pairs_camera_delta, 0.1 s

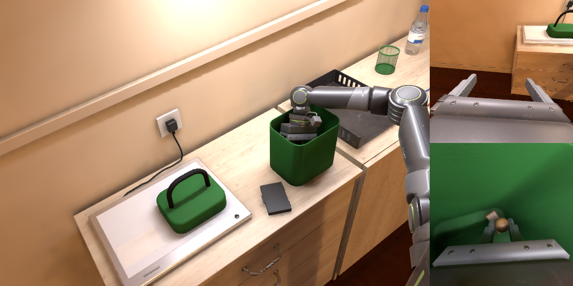R 260 58 1174, -7 98 20, -91 3 -41, 29. L -86 567 555, -53 -3 84, 78 -41 48, 110. Camera 940, -11 -72 -68

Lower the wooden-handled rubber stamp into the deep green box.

R: position x=+0 y=+1 z=+1 rotation rx=-0.1 ry=+0.0 rz=-0.1 grip=+18 | L: position x=+0 y=+0 z=+0 rotation rx=+0.0 ry=+0.0 rz=+0.0
